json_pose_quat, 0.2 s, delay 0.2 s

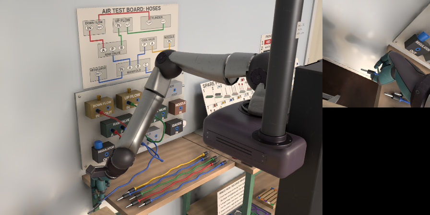R 520 296 865, 0 16 -99, 100 -4 0, 9, tips 16 29 124, 15 64 125, 7 43 74, -10 40 66, -22 39 59. Base. Camera -405 790 1604, 71 -61 -35, -66 -75 0
{"arm": {"position": [0.520, 0.296, 0.865], "rotation": [0.056, -0.718, -0.691, -0.056], "gripper": 0.009, "thumb": [0.016, 0.029, 0.124], "index": [0.015, 0.064, 0.125], "middle": [0.007, 0.043, 0.074], "ring": [-0.010, 0.040, 0.066], "little": [-0.022, 0.039, 0.059]}, "base": [0.000, 0.000, 0.000]}

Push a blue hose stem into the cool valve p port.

{"arm": {"position": [0.519, 0.296, 0.843], "rotation": [0.051, -0.725, -0.685, -0.052], "thumb": [0.015, 0.030, 0.124], "ring": [-0.010, 0.040, 0.065], "little": [-0.021, 0.039, 0.059]}}
